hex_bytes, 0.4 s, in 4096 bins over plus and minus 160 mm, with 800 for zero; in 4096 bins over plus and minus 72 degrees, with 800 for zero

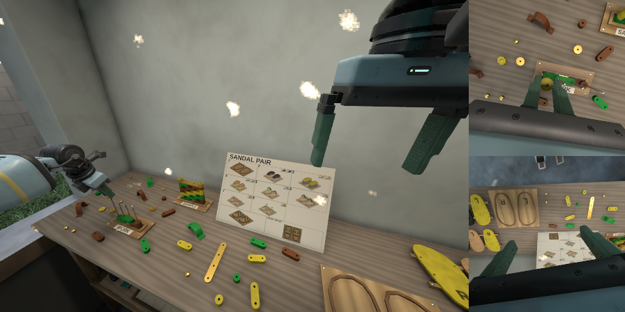R 178 97 191, 0 100 0, -99 0 16, 110. L -493 394 488, 7 94 33, 94 6 -35, 21. Base. Camera 548, 0 43 90, 100 0 0

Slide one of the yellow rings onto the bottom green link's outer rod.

80080080080080080000080B7F6851800800800FEC800800800
